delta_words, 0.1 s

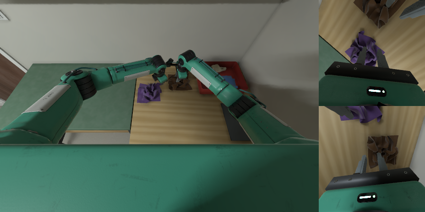R 123 657 598, -11 97 22, -14 -23 96, 30. L 8 658 571, 7 96 28, 52 21 -83, 30. Base. Head 0 60. Camera 814, 0 87 50, 100 0 0

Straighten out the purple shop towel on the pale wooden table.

R left 11 down 1 near 11 tipnear 1 cw 7 tipleft 1 L left 18 near 5 tipnear 2 ccw 5 tipright 1 B500500500 E500500
